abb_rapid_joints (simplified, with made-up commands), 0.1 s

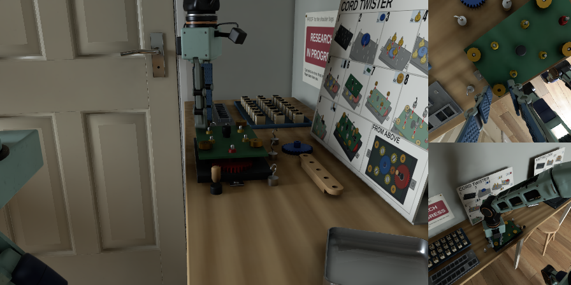R joints -13 20 13 108 -5 53 48, 438 190 69, -1 1 -100, -33 -95 -1, 34. Torso joints 282. Base. Camera 401 -610 261, 7 95 -30, 100 -8 -2
MoveAbsJ [-13.4,20.0,13.5,108.0,-5.0,52.8,48.1], v10, fine, tool0;
g_MoveTo 34.4;
Set_torso [282.1];
Set_base [0.0,0.0,0.0];

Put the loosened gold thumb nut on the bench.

MoveAbsJ [-18.3,19.7,7.8,107.9,-2.9,52.8,74.6], v300, fine, tool0;
